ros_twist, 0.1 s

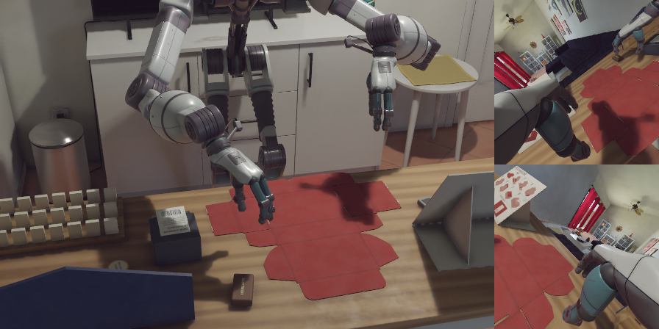R 1025 -154 904, 23 13 -96, 85 46 26, 82, tips 22 7 153, 30 109 155, 6 109 154. L 784 250 1002, 9 -3 -100, -98 16 -9, 82, tips 21 -7 153, 30 -109 155, 6 -109 154. Base. Camera 2344 -413 1902, -83 15 -54, 18 98 0

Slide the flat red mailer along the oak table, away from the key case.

right_twist: {linear: {x: -0.006, y: -0.011, z: -0.059}, angular: {x: 0.00, y: 0.00, z: 0.00}}
right_gripper: {position: 0.074}
right_thumb: {thumb_x: 0.000, thumb_y: -0.128, thumb_z: 0.000}
right_index: {index_x: 0.000, index_y: 0.059, index_z: 0.000}
right_middle: {middle_x: 0.000, middle_y: 0.000, middle_z: 0.000}
left_twist: {linear: {x: 0.229, y: -0.031, z: -0.151}, angular: {x: -0.03, y: -0.16, z: -0.18}}
left_gripper: {position: 0.074}
left_thumb: {thumb_x: -0.009, thumb_y: 0.127, thumb_z: 0.001}
left_index: {index_x: 0.000, index_y: -0.052, index_z: 0.000}
left_middle: {middle_x: 0.000, middle_y: 0.000, middle_z: 0.000}
cmd_vel: {linear: {x: 0.000, y: 0.000}, angular: {z: 0.00}}
